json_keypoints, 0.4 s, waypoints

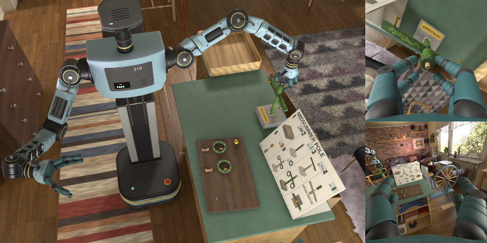R 514 -237 426, 33 94 -7, 93 -34 -11, 112, tips 19 -66 131, 19 66 131, -19 66 131, -19 -66 131. L 139 762 270, 0 0 -100, -87 -49 0, 29, tips 19 23 131, 19 -22 131, -19 -22 131, -19 21 131. Base. Camera 1091 53 1444, -58 11 -81, 21 98 -1
{"right": {"points": [474.2, -349.3, 435.2, 452.7, -214.2, 433.4, 575.7, -258.9, 419.2], "thumb": [18.6, -65.8, 131.2], "index": [18.6, 65.7, 131.2], "middle": [-18.6, 65.7, 131.2], "ring": [-18.6, -65.7, 131.2]}, "left": {"points": [138.6, 762.2, 389.9, 117.7, 750.0, 269.8, 160.1, 773.9, 269.9], "thumb": [18.6, 22.5, 131.3], "index": [18.6, -22.4, 131.3], "middle": [-18.6, -21.8, 130.9], "ring": [-18.6, 21.3, 130.7]}, "base": [0.0, 0.0, 0.000]}

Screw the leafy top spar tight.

{"right": {"points": [474.5, -349.4, 435.2, 452.9, -214.2, 433.3, 576.0, -258.9, 419.1]}, "left": {"points": [132.0, 757.7, 390.6, 125.2, 747.3, 270.6, 139.3, 767.3, 270.6], "thumb": [18.6, 14.2, 131.3], "index": [18.6, -14.8, 131.3], "middle": [-18.6, -14.9, 130.9], "ring": [-18.6, 15.1, 130.7]}, "base": [0.0, 0.1, 0.000]}
